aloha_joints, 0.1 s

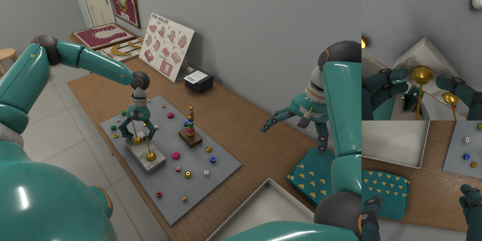R joints 117 71 -66 68 97 -107 -65, 595 -343 224, 0 1 -100, 0 100 1, 126, tips 0 -75 146, 12 74 147, -12 74 147. L joints 126 63 -107 103 -51 73 -8, 419 138 48, -40 -13 -90, 49 -86 -9, 42, tips 0 30 130, 12 -29 131, -12 -28 131. Torso joints 387. Base. Camera 135 -301 642, 56 43 -71, 59 -80 -2
[2.192, 1.096, -1.863, 1.792, -0.890, 1.269, -0.136, 0.33, 0.000, 0.030, 0.130, 0.012, -0.029, 0.131, -0.012, -0.028, 0.131, 2.037, 1.246, -1.160, 1.182, 1.695, -1.871, -1.135, 1.00, 0.000, -0.075, 0.146, 0.012, 0.074, 0.147, -0.012, 0.074, 0.147, 0.387, 0.000, 0.000, 0.000]

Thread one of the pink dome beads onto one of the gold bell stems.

[2.208, 1.089, -1.845, 1.688, -0.882, 1.351, -0.190, 0.33, 0.000, 0.030, 0.130, 0.012, -0.028, 0.131, -0.012, -0.028, 0.131, 2.037, 1.245, -1.160, 1.180, 1.694, -1.870, -1.137, 1.00, 0.000, -0.075, 0.146, 0.012, 0.074, 0.147, -0.012, 0.074, 0.147, 0.387, 0.000, 0.000, 0.000]
